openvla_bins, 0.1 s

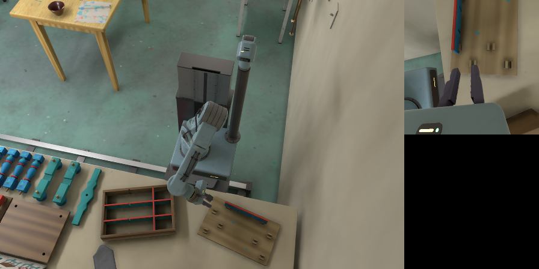R 29 308 1518, 68 52 53, -23 82 -52, 22. Base. Camera 1554, 1 -53 -85

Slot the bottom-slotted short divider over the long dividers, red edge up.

149 130 127 126 131 133 78 128 128 128
